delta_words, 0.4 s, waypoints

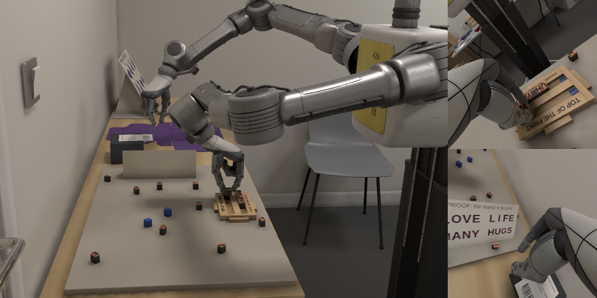R -205 419 1597, 0 100 0, -63 0 -78, 9, tips 16 33 134, 17 68 135, 7 47 80, -11 44 72. L 26 510 1260, 3 100 1, -99 3 -12, 3, tips 16 -37 135, 17 -65 136, 7 -47 74, -10 -45 66. Base. Camera 577, 1 31 95, 100 -3 0

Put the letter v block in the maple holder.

R right 0 open 1t500500500i500500500m500500500r501500500 L left 2 down 14 away 2 tipright 2 close 3t501494498i500505499m500500500r500500500 B500500500
